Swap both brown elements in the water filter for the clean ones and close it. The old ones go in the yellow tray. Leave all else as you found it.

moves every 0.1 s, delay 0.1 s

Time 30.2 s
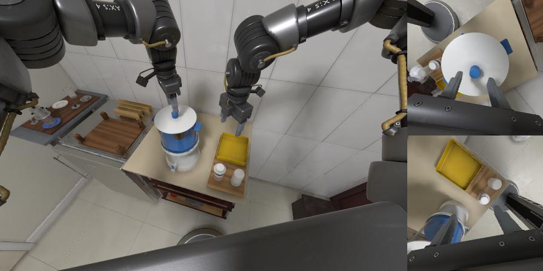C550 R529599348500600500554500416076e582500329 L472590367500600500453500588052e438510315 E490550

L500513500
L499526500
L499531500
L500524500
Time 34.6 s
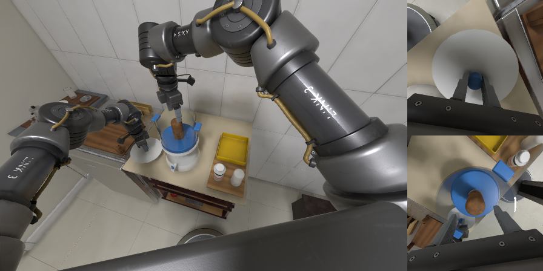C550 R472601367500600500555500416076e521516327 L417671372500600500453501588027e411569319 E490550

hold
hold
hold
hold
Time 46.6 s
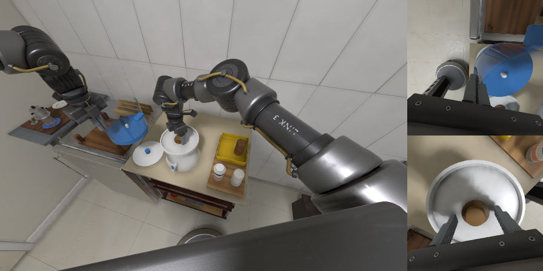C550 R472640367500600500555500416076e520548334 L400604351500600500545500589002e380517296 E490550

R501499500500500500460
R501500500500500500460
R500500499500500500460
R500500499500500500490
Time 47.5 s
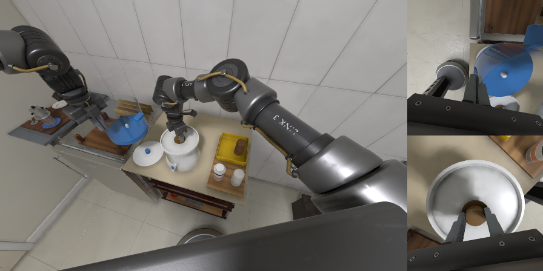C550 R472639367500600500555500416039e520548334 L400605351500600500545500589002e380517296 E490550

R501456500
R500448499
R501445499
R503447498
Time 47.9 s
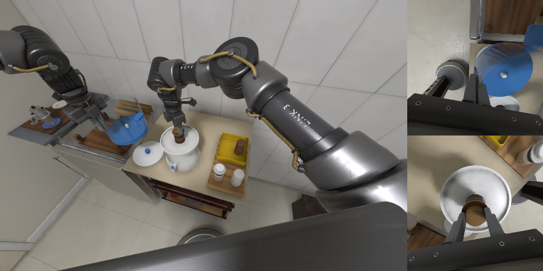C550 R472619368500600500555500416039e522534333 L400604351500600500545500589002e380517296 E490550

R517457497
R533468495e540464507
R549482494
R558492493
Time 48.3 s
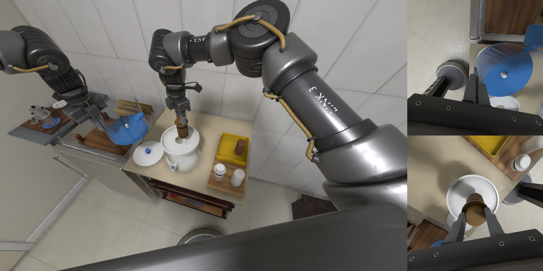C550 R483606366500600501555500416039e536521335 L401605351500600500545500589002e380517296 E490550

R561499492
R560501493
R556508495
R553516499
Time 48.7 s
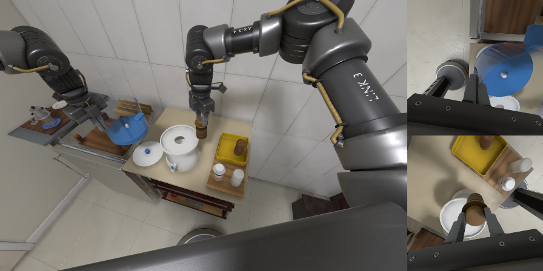C550 R503607364500600500555500416039e554518339 L400605351500600500545500589002e379517296 E490550

R548527504
R544535508
R541541510
R538542512
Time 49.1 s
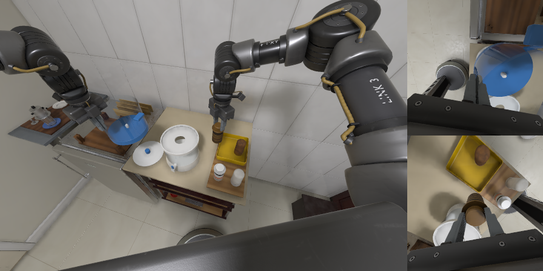C550 R522618366500600500554500416039e572524342 L400605351500600500545500589002e380517296 E490550

R533544511
R529546508
R519542504500500500500
R509535502
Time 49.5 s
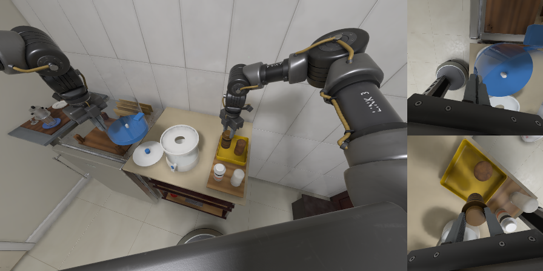C550 R535637370500600500554500416039e581535343 L400605351500600500545500589002e379517296 E490550

R503520500
hold
R499499499
hold
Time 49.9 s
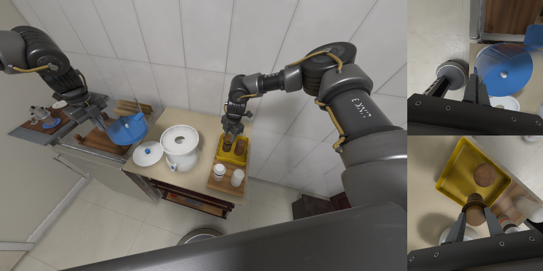C550 R536644370500600500554500416039e582542344 L400605351500600500545500589002e380517295 E490550

hold
hold
R501511500
R502523500
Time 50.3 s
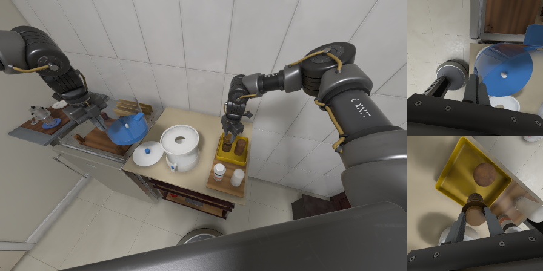C550 R536645371500600500555500416039e581543344 L400605351500600500545500589002e380517296 E490550

R502527500
R501521500
R501512500
hold
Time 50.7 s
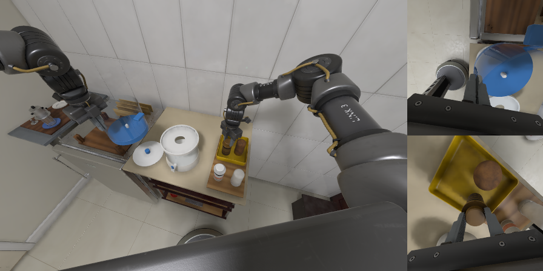C550 R537654371500600500554500416039e580549345 L400605351500600500545500589002e380517295 E490550

R500500499
hold
hold
R500501499500500500537
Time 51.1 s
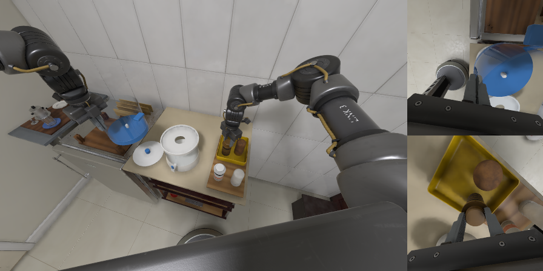C550 R537655371500600500554500416039e580550345 L400605351500600500545500589002e380517296 E490550

hold
hold
hold
hold
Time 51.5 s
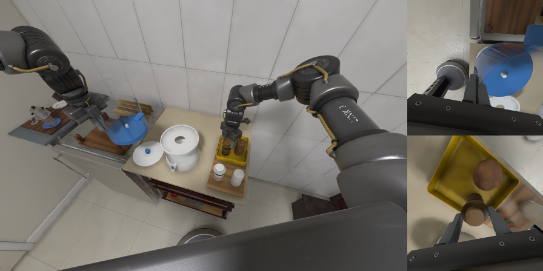C550 R537655371500600500554500416069e580550345 L400605351500600500545500589002e380517296 E490550

R501499500
hold
hold
R500491499
R500477499
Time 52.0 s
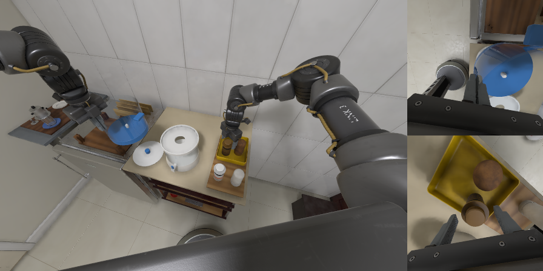C550 R537654371500600500554500416076e580549345 L400605351500600500545500589002e380517296 E490550

R497469490
R491472474
R485482458
R481492448
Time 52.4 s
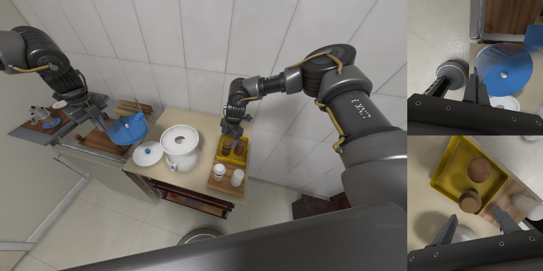C550 R534644364500600500554500416076e582543344 L400605351500600500545500589002e380517296 E490550

R479500444
R479503443
R481502447
R484501456
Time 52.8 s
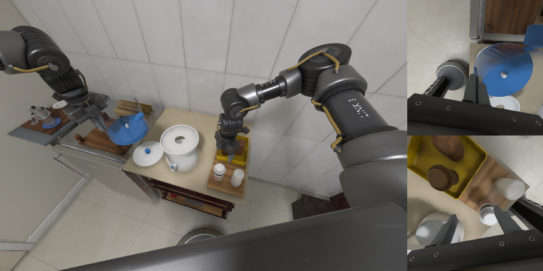C550 R526644343500600501554500416076e579543345 L400605351500600500545500589002e380517296 E490550

R490501471
R495500486
hold
R501500499
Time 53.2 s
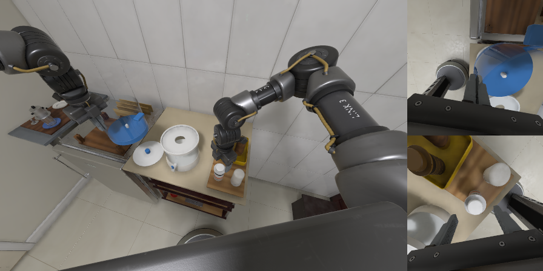C550 R523644333500600500554500416076e573544346 L400605351500600500545500589002e380517296 E490550

hold
R500502499
R500513500
R500525500
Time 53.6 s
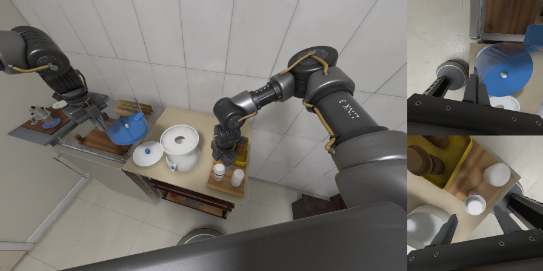C550 R522645333500600500554500416076e573544346 L400605351500600500545500589002e380517296 E490550

R501528500
R501524500500500501500
R501514500
R500505499
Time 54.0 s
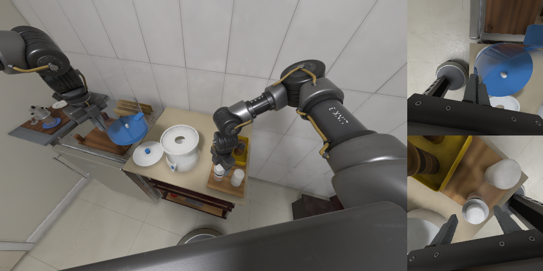C550 R523656333500600500554500416076e573554346 L400605351500600500545500589002e380517296 E490550

hold
hold
hold
hold
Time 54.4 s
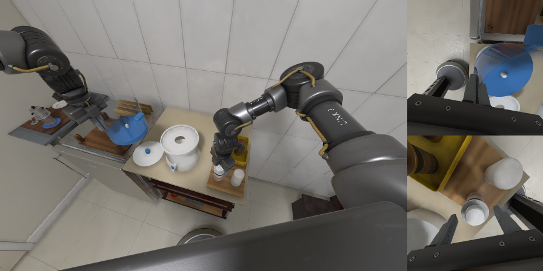C550 R522656333499600500554500416076e573554346 L400605351500600500545500589002e380517296 E490550

R501500500500500500460
R501500499500500500460
R501500499500500500460
R500500499500500500460
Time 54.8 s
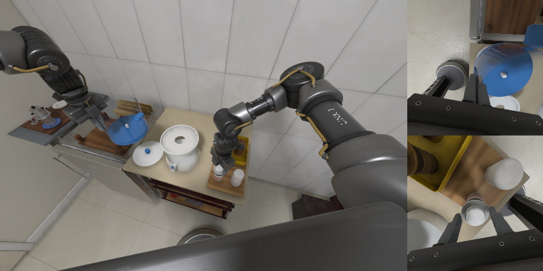C550 R523656333500600500554500416050e573554346 L400605351500600500545500589002e380517296 E490550

R500500500500500500460
R500500500500500500490
R500497500500500500490
R500486500500500500490e499485500 Le498500498
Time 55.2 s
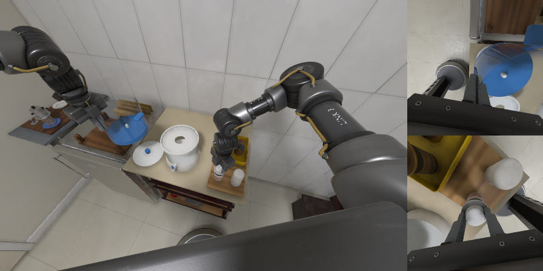C550 R523656333500600500554500416039e573554346 L400605351500600500545500589002e380517296 E490550

R499471500
R495459503
R489451506
R483449510
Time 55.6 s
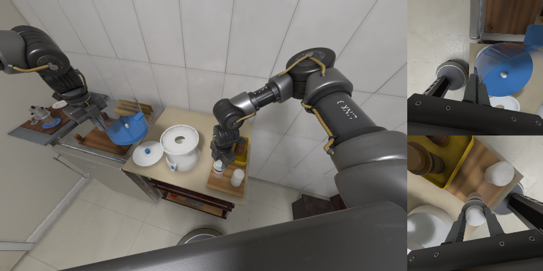C550 R521644334500600500554500416039e573545346 L400604351500600500545500589002e380517296 E490550

R480449513
R478450515
R476450516
R474453517
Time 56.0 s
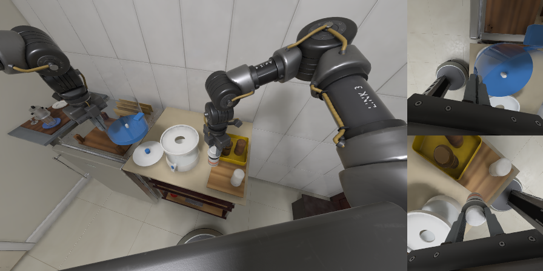C550 R513624339500600499554499416039e569531343 L400605351500600500545500589002e380517296 E490550

R470457520
R464468523e467478491
R458478528
R455491530
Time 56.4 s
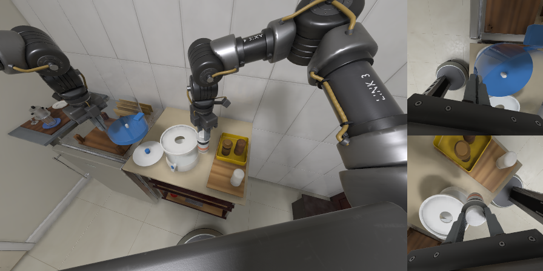C550 R500609348500600499554499416039e560520340 L400604351500600500545500589002e379517296 E490550

R454498532
R454502531
R456503530
R462503525
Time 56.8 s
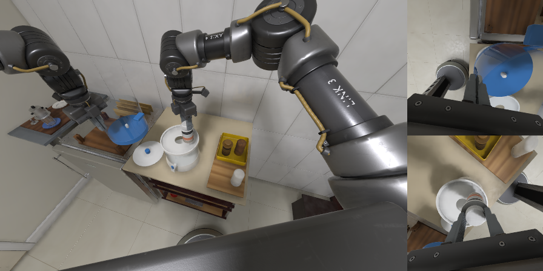C550 R480608362500600499554499416039e534522335 L400605351500600500545500589002e380517295 E490550

R471502519
R484501511
R495500504
hold
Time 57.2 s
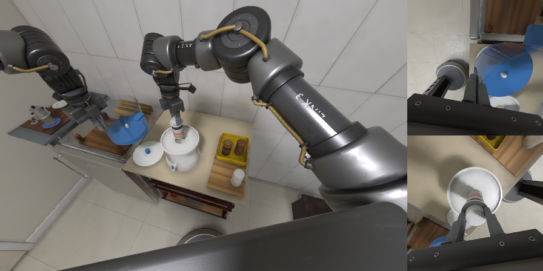C550 R472609367500600499554499416039e523526331 L401605351500600500545500589002e380517296 E490550

hold
hold
hold
hold
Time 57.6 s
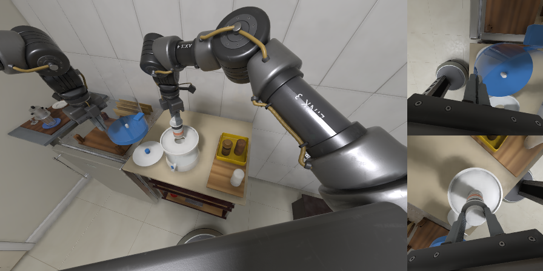C550 R472609367500600499555500416039e522526331 L400605351500600500545500589002e379517296 E490550

R500499498
hold
hold
hold
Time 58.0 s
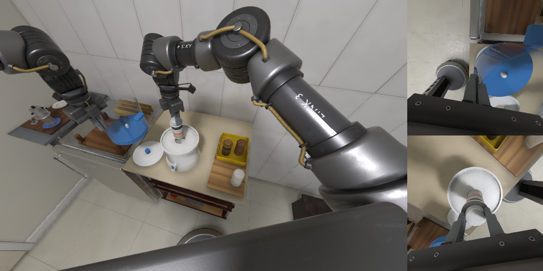C550 R472609367500600500555500416039e522526331 L400605351500600500545500589002e380517296 E490550

R500499499
hold
R500504499
R501514499
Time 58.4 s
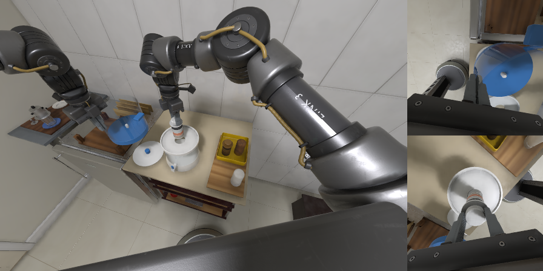C550 R472609367500600500554500416039e522526331 L400605351500600500545500589002e380517296 E490550

R501522499
R501526499
R501529500
R501533499
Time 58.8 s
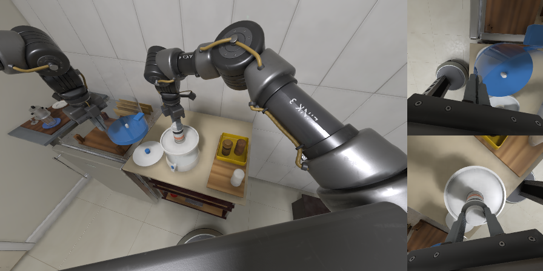C550 R472620367500600499554500416039e522533333 L400605351500600500545500589002e380517296 E490550

R500537499
R500538498
R501535499
R501527499
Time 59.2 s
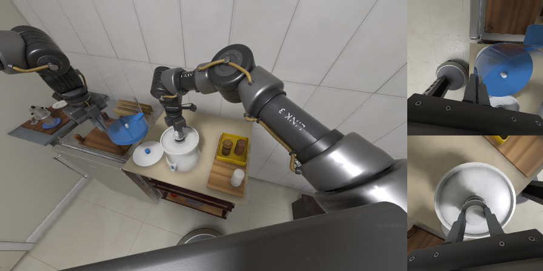C550 R472633367500600499554500416039e521540334 L400605351500600500545500589002e380517296 E490550

R501518500
hold
hold
R500499499
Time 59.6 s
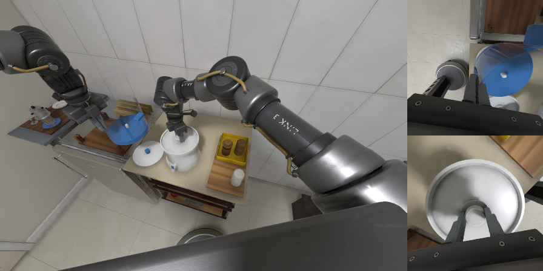C550 R472640367500600500554500416039e520546334 L400605351500600500545500589002e380517296 E490550

hold
R500500499500500500537
hold
hold
hold
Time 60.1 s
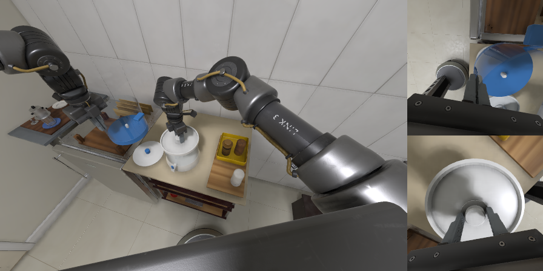C550 R472640367500600499554500416061e520547334 L400605351500600500545500589002e380517296 E490550

hold
hold
R501497499
R501484499
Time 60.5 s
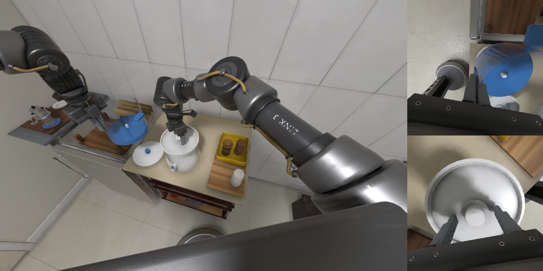C550 R472640367500600499555500416076e520546334 L400605351500600500545500589002e380517296 E490550

R503471498 L503498499
R516468491 L516498499
R531473483 L531498498
R545484476 L548499497e517496512
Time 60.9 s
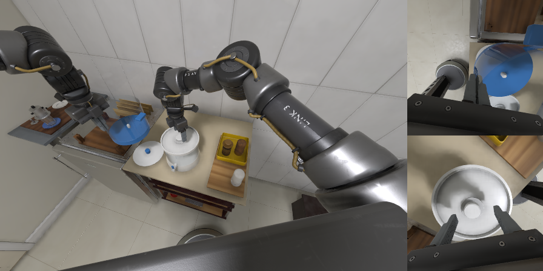C550 R476630365500600500555500416076e525539336 L404605351500600500545500589002e381517296 E490550

R553494472 L557499497501501499500e523495515
R556499470500500500500 L561499497
R555500469 L560499496
R553502468 L558500495
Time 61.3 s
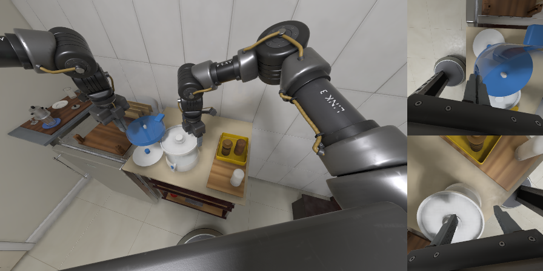C550 R495627354500600501555501416076e546532342 L425605350500600500545500589002e388515302 E490550

R553505468 L558500496
R553510469 L559499496
R553515470 L558499497
R552521471 L550499497e535498513
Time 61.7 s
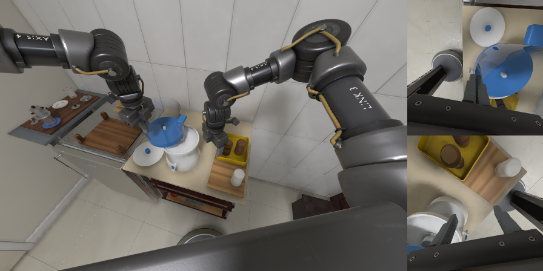C550 R516630342500600501555501416076e568532344 L449605348500600500545500589002e402516310 E490550

R549526472 L538499498
R546529473 L520499498
R543530474 L506499499
R535526478
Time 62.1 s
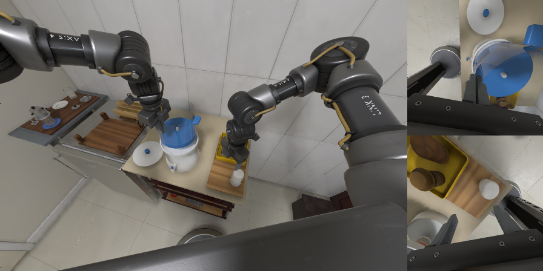C550 R535641332500600500555500416076e583539343 L461606348500600500545500589002e412516314 E490550

R528520483
R517512490e514508497
Re504501499
hold
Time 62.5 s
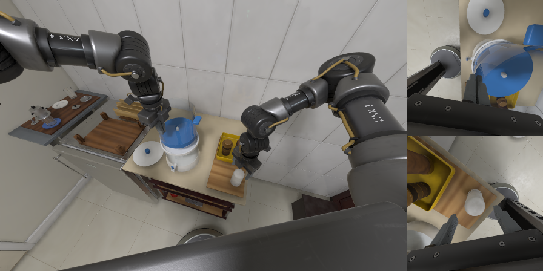C550 R545648326500600500555500416076e594546342 L461606348500600500545500589002e413516314 E490550

hold
hold
hold
hold
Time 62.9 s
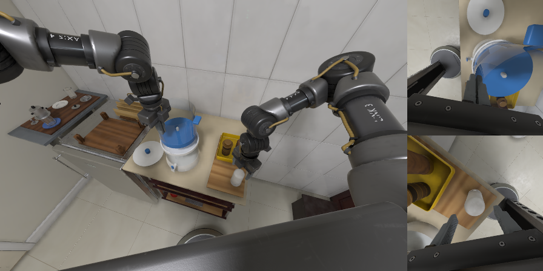C550 R545648326500600500555500416076e594546342 L461606348501600500545500589002e413516314 E490550

R501500500 L502498500
hold
hold
hold
R500512500 L499506500
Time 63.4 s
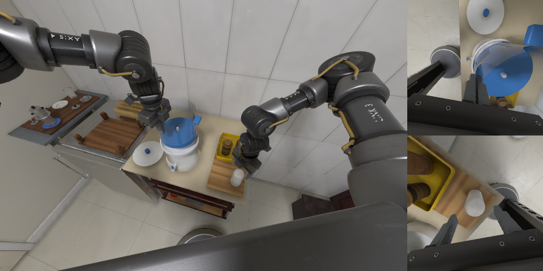C550 R545648326500600500554500416076e594546342 L461606348500600500545500589002e413516314 E490550

R500526501 L499514500
R501536500 L499520500
R501538501 L500520501
R500533500 L500517500
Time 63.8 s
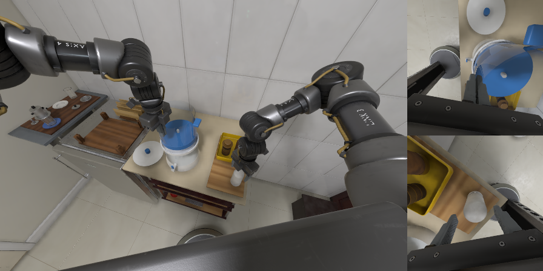C550 R545658326500600500554500416076e593557342 L461612348501600500545500589002e413521316 E490550

R500523499 L500512499
R500511498 L500506499
hold
hold
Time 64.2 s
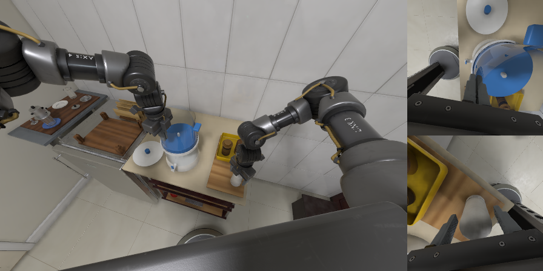C550 R545666326500600500555500416076e593562341 L461617348500600500545500589002e413524316 E490550

R500500500 L501498500
hold
R500500500500500500460 L501499500500500500540
R500499499500500500460 L500499500500500500540
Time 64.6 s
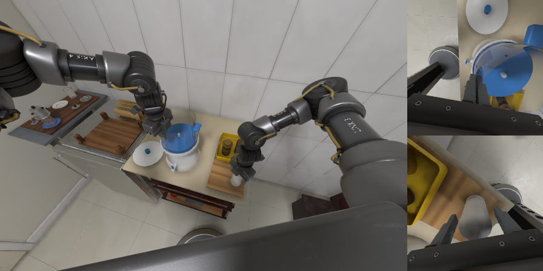C550 R545666326500600500554500416076e593562342 L461617348500600500545500589002e413524317 E490550

R500499499500500500460 L500499500501500500540
R500500500500500500460 L500500499501500500540
R500500500500500500460 L500500499500500500535
R500500500500500500490
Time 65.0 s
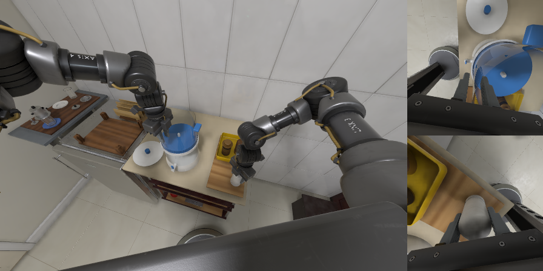C550 R545666327500600500555500416051e593562342 L461617348500600500545500589039e413524317 E490550

R500500500500500500490
R500500500500500500490
R500492500 L500492500
R500479500e502481502 L500477500
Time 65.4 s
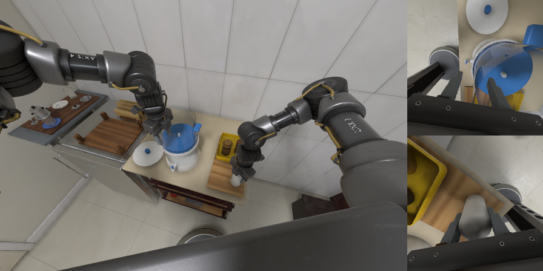C550 R545666326500600500555500416050e593562342 L461617348500600500545500589052e413524317 E490550

R497464501e499468503 L498460501
R494453502e497460502 L495450501e498482493
R489448505e494456501 L483454507e494470485
R483448509e490456500 L466472516e488476485
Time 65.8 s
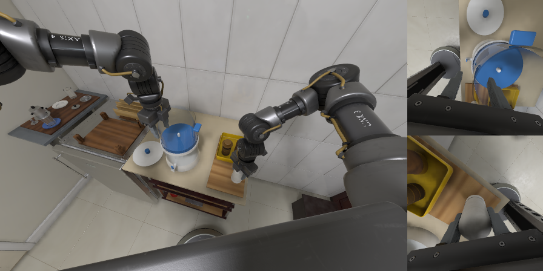C550 R544654327500600500555500416050e593551342 L460603348500600500546500589052e412516314 E490550

R478448512e486456499 L452487525e484487488
R476449513e486457497 L446498528e482501494
R476449514e486458495 L444501529e485503495
R477449513e488460493 L445502528
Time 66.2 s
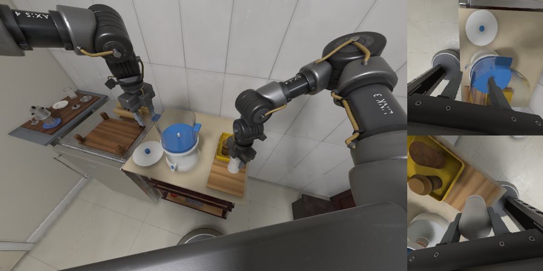C550 R535631332500600500555500416050e587530341 L442596358500600500545500589052e406511309 E490550

R478448512e487460491 L448506526
R478449512e486461489 L452515525
R477449513 L459529522
R476449513 L469544517
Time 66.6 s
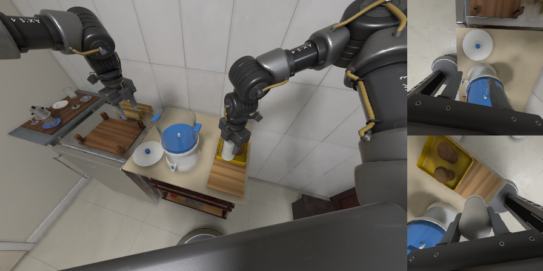C550 R526611337500600500554500416050e581515338 L421600369501600500545500589052e403517311 E490550

R476449513 L482555510
R476450513e483468485 L494560504e491544511
R473453515e475464482 L502561500e494544509
R468459518e467468483 L504559499
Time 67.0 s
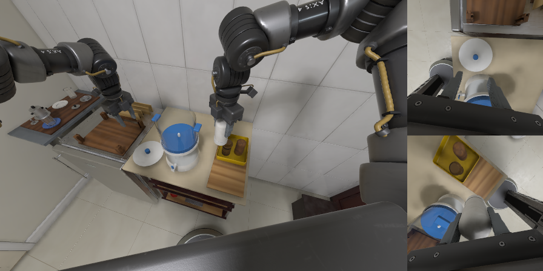C550 R518593341500600500554500416050e577505333 L415618372500600499546500589052e402529314 E490550

R461469523e458480488 L504560499
R456481528e452493494 L503561499
R453492531e447502497 L502561500e505548505
R451498532e443509497 L502561501
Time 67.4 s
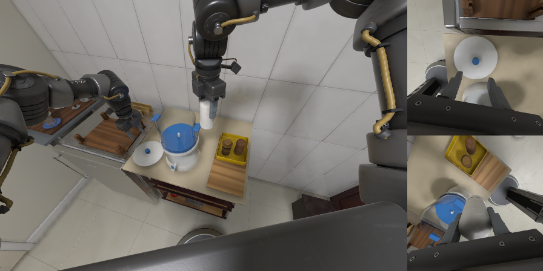C550 R501580352500600499555499416050e555497328 L416645372500600500546500589052e403550318 E490550

R452501531e440513494 L503555500
R452502530e436517490 L503544499
R458502527 L502528498
R465502522 L501513499
